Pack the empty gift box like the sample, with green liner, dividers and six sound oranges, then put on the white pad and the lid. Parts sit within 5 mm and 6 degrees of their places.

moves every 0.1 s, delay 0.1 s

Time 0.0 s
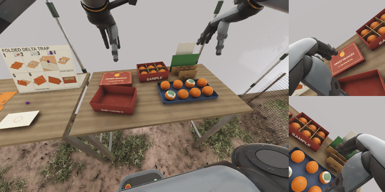C547 R567535360500600500480500598096t517487622i529606624m506607625r482607621e615517262 L470536348500600500520500402096t517513622i529394623m506393625r482393621e401520284 E488547

hold
R497500494
R493499485
R488498474
R483498465
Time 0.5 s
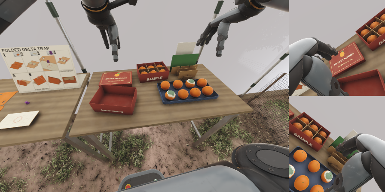C547 R565535356500600500479500598096t517487622i529606623m506607625r482607621e614514258 L470536348499600499520500402096t517513622i529394623m506393625r482393621e401520284 E488547

R484499466
R489500475
R493501486
R498501495
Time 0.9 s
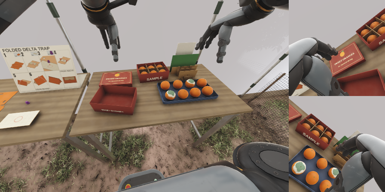C547 R560535344500600501480499598096t517487622i529606623m506607625r482607621e612508246 L470536348500600500520500402096t517513622i529394623m506393625r482393621e402520285 E488547

hold
hold
hold
hold
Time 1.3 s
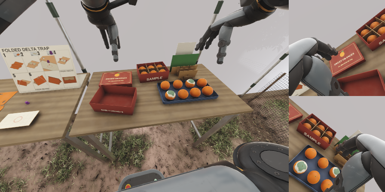C547 R559535343500600500480500598096t517487622i529606623m506607625r482607621e611508244 L470536348500600500520500402096t517513622i529394623m506393625r482393621e401520284 E488547

B500500499
B500500494
B500500484
B500500472
B500500461
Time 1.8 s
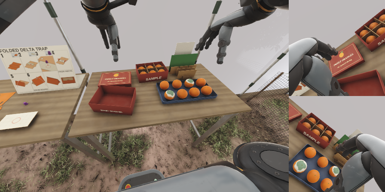C547 R559535343500600500480500598096t517487622i529606623m506607625r482607621e611508243 L470536348500600500520500402096t517513622i529394623m506393625r482393621e402520285 E488547

R502500499 L503499500 B500500452
B500500443
B500500437
R501499499 B500500431
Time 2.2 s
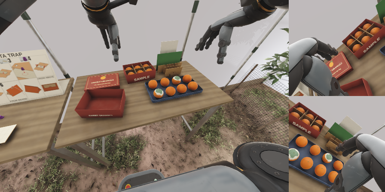C547 R559535343500600500480500598096t517487622i529606623m506607625r482607621e611508244 L470536348500600500520500402096t517513622i529394623m506393625r482393621e402520284 E488547

B500500426
L501500499 B500500422
B500500420
B500500420
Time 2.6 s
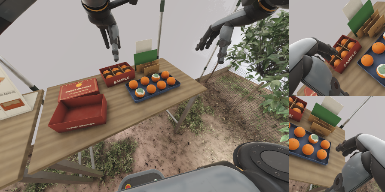C547 R560535343500600500480500598096t517487622i529606623m506607625r482607621e611508243 L471536348500600500520500402096t517513622i529394623m506393625r482393621e402520284 E488547

B500500421
B500500423
B500500427
B500500432
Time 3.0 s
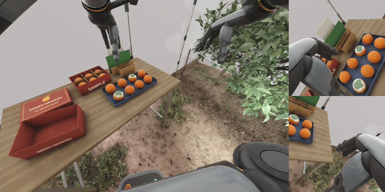C547 R560535343500600500480500598096t517487622i529606623m506607625r482607621e611508243 L471536348500600500520500402096t517513622i529394623m506393625r482393621e402520284 E488547

B500500439
R499500500 L499500500 B500500448
B500500457
L498500500 B500500467
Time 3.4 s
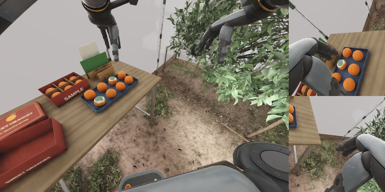C547 R560535343500600500480500598096t517487622i529606623m506607625r482607621e611508242 L471536348499600500520500402096t517513622i529394623m506393625r482393621e403520286 E488547

B500500477
R498500500 B500500488
L498500499 B503500496
B512500500
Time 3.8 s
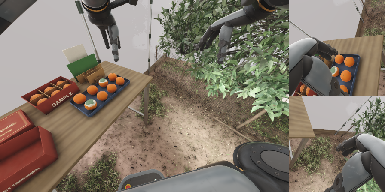C547 R559535343500600500480500598096t517487622i529606623m506607625r482607621e611508244 L470536348499600500520500402096t517513622i529394623m506393625r482393621e401520285 E488547

B525500501
B539500500
R499503507 B550500500
B557500500
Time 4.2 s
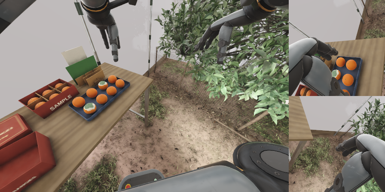C546 R559534343500600501480499598096t517487622i529606623m506607625r482607621e611508245 L470535348499600500520500402096t517513622i529394623m506393625r482393621e401520286 E488547

B561500500
B560500499
B555500499
B547500499
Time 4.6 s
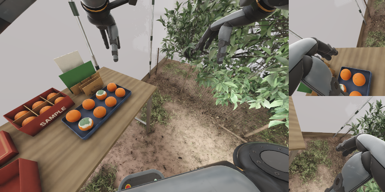C547 R559535343500600500480500598096t517487622i529606623m506607625r482607621e611508244 L470536348500600500520500402096t517513622i529394623m506393625r482393621e401520284 E488547

B536500499
B524500500
hold
B501500506
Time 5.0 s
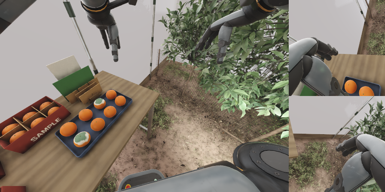C547 R559535343500600500480500598096t517487622i529606623m506607625r482607621e611508243 L470537348500600499520499402096t517513622i529394623m506393625r482393621e402520283 E488547

B499500517
B500500530
R497501503 L497501503 B500500543
B500500552
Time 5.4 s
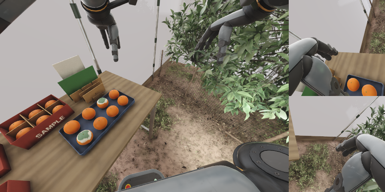C547 R559535343500600500480500598096t517487622i529606623m506607625r482607621e610508245 L470536348499600500520500402096t517513622i529394623m506393625r482393621e401520285 E488547

B500500561
R499498498 L499499497 B500500566
B500500572
B500500576
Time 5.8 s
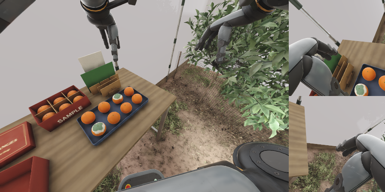C547 R559535343500600500480500598096t517487622i529606623m506607625r482607621e611508245 L470536348499600500520500402096t517513622i529394623m506393625r482393621e401520284 E488547

B500500578
B500500578
L499500499 B500500576
B500500571
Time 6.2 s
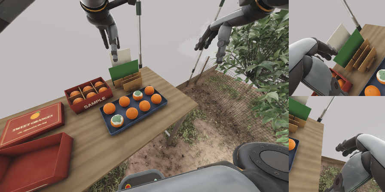C547 R559535343500600500480500598096t517487622i529606623m506607625r482607621e610508248 L470536348500600500520500402096t517513622i529394623m506393625r482393621e399520281 E488547

B500500565
B500500557
B500500548
L501500500 B500500537
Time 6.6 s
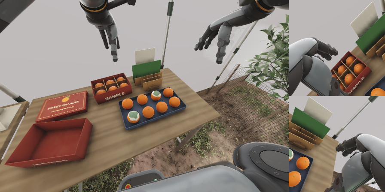C547 R559535343500600500480500598096t517487622i529606623m506607625r482607621e611508245 L470536348500600500520500402096t517513622i529394623m506393625r482393621e401520284 E488547

R501500499 L502499500 B500500526
R502500499 B500500515
L502500500
hold
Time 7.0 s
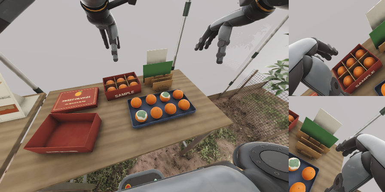C547 R559535343500600500480500598096t517487622i529606623m506607625r482607621e611508244 L470536348500600500520500402096t517513622i529394623m506393625r482393621e402520284 E488547

R501500500
hold
hold
hold
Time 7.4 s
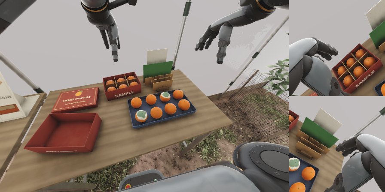C547 R559535343500600500480500598096t517487622i529606623m506607625r482607621e611508244 L470536348500600500520500402096t517513622i529394623m506393625r482393621e401520284 E488547

Rr500499500
Rr502482501
Rr504452490
Rr505438462
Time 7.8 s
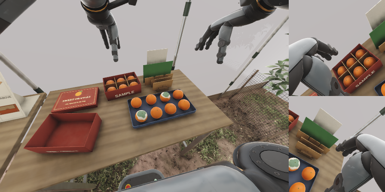C547 R559535343500600500480500598096t517487622i529606623m506607625r483596622e611508244 L470536348500600500520500402096t517513622i529394623m506393625r482393621e401520284 E488547

Rr503455450
hold
Rr500497480
Rr500500492
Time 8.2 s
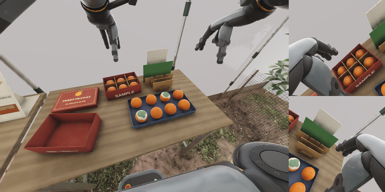C547 R559535343500600500480500598096t517487622i529606623m506607625r487541575e611508244 L470536348500600500520500402096t517513622i529394623m506393625r482393621e401520284 E488547

R499500501t500502501i500498501m500498500r500500495 L499500500
R495505508500500502500t500507502i499493501m500492500 L490501497
R491511517499500503500t500511502i499489501m500488500 L478501494
R488517529498500505500t500510501i499488500m500488500 L465502491
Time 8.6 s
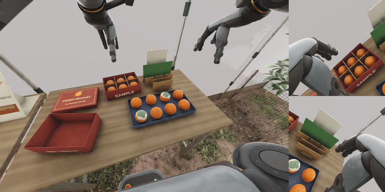C547 R558537345498600500480500598094t517491623i529601625m506602625r487541567e611509246 L467536347499600500520500402096t517513622i529394623m506393625r482393621e400520283 E488547

R488521540498499507500t500512500i499489500m500488500 L455503489
R491523545498499508500t500510500i499488500m500488500 L450503487
R495524547498500508500t500510500i499488500m500488500 L450502487
R498523547499500508500t500512500i499488500m500488500 L450501486
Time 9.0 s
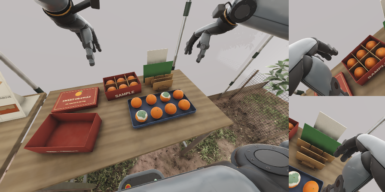C547 R553545362488599496478501598065t517505624i527586625m506587625r487541567e616520266 L448537342500600500520500402096t517513622i529394623m506393625r482393621e387523271 E488547

R499523547499499508500t500511500i499488500m500488500 L450502486
R500523547499499507500t500510500i499488500m500488500 L450502486
R501523547498500507500t500509500i500495500m500495500 L453502487
R503523547498500507500t500509500i500496500m500495500 L463502490500500500500
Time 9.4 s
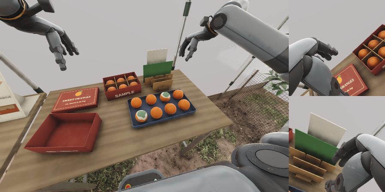C547 R553555383476597493477502597037t517517624i526571625m506572625r487541567e613538287 L426538337500600500520500402096t517513622i529394623m506393625r482393621e377526254 E488547

R504522548499500508500t500506499i500495499m500495499 L474501493
R505521548499500508500t500500499i500498500m500498500 L486500496
R506521548499500508500t500502500i500499500m500499500e469510531
R506520546499500507500t501513497i500495499m500495498r500500498
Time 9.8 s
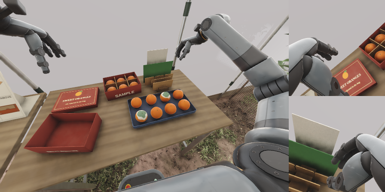C547 R554563401466593489477503597027t517524623i525567624m506568624r487541567e602548302 L416539334500600500519500402096t517513622i529394623m506393625r482393621e374526243 E488547

R506518543500500506500t500500501i500501500m500499500r500499500
R505515535500500505500t500499500m500501500
R504509526500500504500t499495501m500503501r500500501
R503503514501500502500
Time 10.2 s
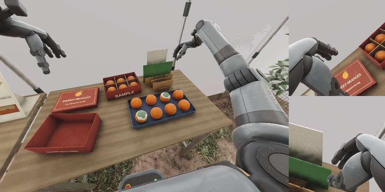C547 R555573419456589486476503597023t517527623i525567624m506567624r487540566e584549315 L416539334500600500520500402096t517513622i529394623m506393625r482393621e374526242 E488547

R502499505
hold
hold
hold
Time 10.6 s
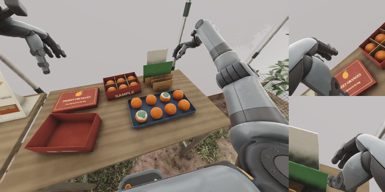C547 R556574423455588487475502597026t517526623i525568625m506568624r487540567e577546319 L416539334500600500520500402096t517513622i529394623m506393625r482393621e374526243 E488547

hold
hold
R500499500
R500499500
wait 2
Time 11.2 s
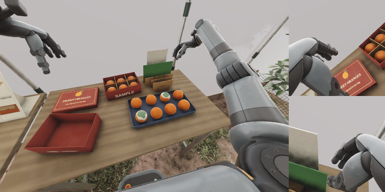C547 R556574423455588487476502597026t517526623i525568625m506568624r487540567e577546319 L416539334500600500520500402096t517513622i529394623m506393625r482393621e374526243 E488547

R493506497500498500500
R487513495500496500500
R486519494
R488520495
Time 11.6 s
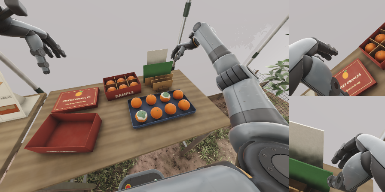C547 R552577422455588486472502596026t517526623i525568625m506568624r487540567e578549318 L416539334500600500520500402096t517513622i529394623m506393625r482393621e374526243 E488547

R490519496
R492516497
R495509498
R498503499
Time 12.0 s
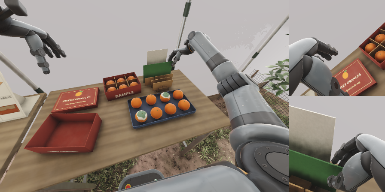C547 R548584420455588485472502596026t517526623i525568625m506568624r487540567e582555316 L416539334500600500520500402096t517513622i529394623m506393625r482393621e374526243 E488547

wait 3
Rt500503500i500498500m500498500
Rt500505500i500495500m500496500
Rm500496500
Rt500504500i500495500m500496500
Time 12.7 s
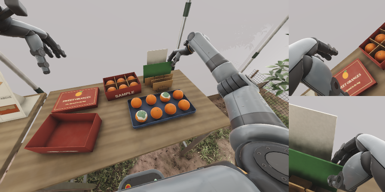C547 R548585420455588485472502596024t517527623i525567625m506567624r487540567e582556316 L416539334500600500520500402096t517513622i529394623m506393625r482393621e374526243 E488547

Rt500503500i500495500m500496500
Rt500503500i500495500m500496500
Rt500503500i500495500m500495500
Rt500504500i500495500m500495500
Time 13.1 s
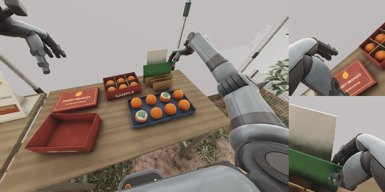C547 R548585420455588485472502596012t517532623i525560625m506561624r487540567e582556316 L416539334500600500520500402096t517513622i529394623m506393625r482393621e374526243 E488547

Ri500495500m500495500
Rt500504500i499495500m500495500
Rt500504500i500495500m500495500
Rt500504500m500496500
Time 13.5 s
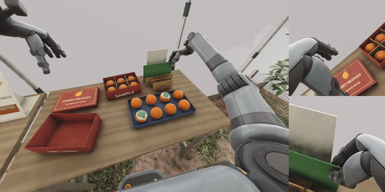C547 R548585420455588485472502596002t517536623i524555625m506555624r487540567e582556316 L416539334500600500520500402096t517513622i529394623m506393625r482393621e374526243 E488547

Rt501506498i500496498m500498498r500500499
Rt502513495i500494497m500495497r500500497
R500499500t502519492i499491496m500493495
R500490500i499491496r500500497
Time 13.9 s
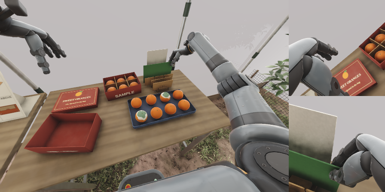C547 R548585420455588485472502596000t517538623i524553625m506554624r487540566e582556316 L416539334500600500520500402096t517513622i529394623m506393625r482393621e374526243 E488547

R500479500i499489496m500492496r500500497
R500473500r500500497
R500469500r500500497
R500461500
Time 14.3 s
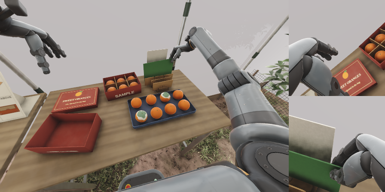C547 R548578420455588486472502596000t517539623i524553625m506553624r487540562e581552316 L416539334500600500520500402096t517513622i529394623m506393625r482393621e374526243 E488547

R498455498r500501497
R487462487e512489494
R477474474499501500500e528500486
R470486465498502500500i499489495r500501498e532506482
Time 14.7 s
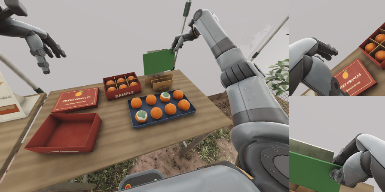C547 R546561418455588486472502596000t517539623i524553625m506553624r487541558e582545316 L416539334500600500520500402096t517513622i529394623m506393625r482393621e374526243 E488547

R465493462498502500500
R461497462
R461496463498501501500
R461496462 L499500500
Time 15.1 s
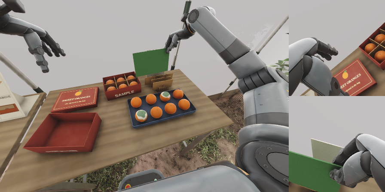C547 R531556402456588485475504597000t517539623i524553625m506553624r487542556e593547309 L416538334500600500520500402096t517513622i529394623m506393625r482393621e374526243 E488547

R462497462498501501500
R462498462
R462498463499501500500
R462498463498501500500
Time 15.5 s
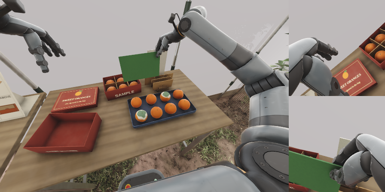C547 R514554386455588484477506597000t517539623i524553625m506553624r487542556e597548306 L416538334500600500520500402096t517513622i529394623m506393625r482393621e374526243 E488547

R461498462498501501500
R462499462e494497505
R462500462499501500500e491498507
R461501462498501500500e487500510
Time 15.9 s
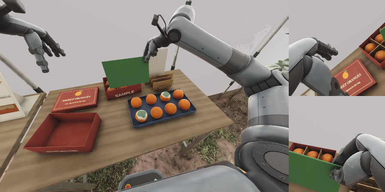C547 R498554369454587483479508597000t517539623i524553625m506553624r487542556e596548307 L416538334500600500520500402096t517513622i529394623m506393625r482393621e374526243 E488547

R461501462498501501500e484499512
R462502463
R462502463498501500500
R462502462
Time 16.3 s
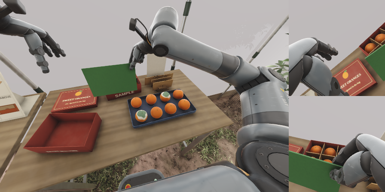C547 R483555354454587482480509598000t517539623i524553625m506553624r487542556e589547312 L416538334500600500520500402096t517513622i529394623m506393625r482393621e374526243 E488547

R462502462499501500500
R462503462499501501500
R462504462499501501500
R462505462499501500500
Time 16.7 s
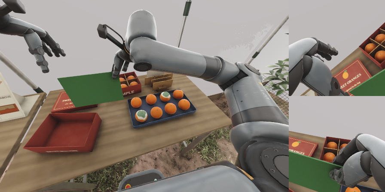C547 R466556338453586481482511598000t517539623i524553625m506553624r487542556e577547319 L416538334500600500520500402096t517513622i529394623m506393625r482393621e374526243 E488547

R462505462498501500500
R462506462e458493509
R462506463499501501500e458491505
R464506463
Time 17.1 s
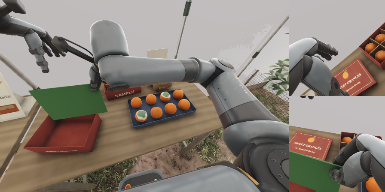C547 R447559319453586480483514598000t517539623i524553625m506553624r487542556e559545323 L416538334500600500520500402096t517513622i529394623m506393625r482393621e374526243 E488547

R467506464499501500500
R474504471
R482502480
R491501490
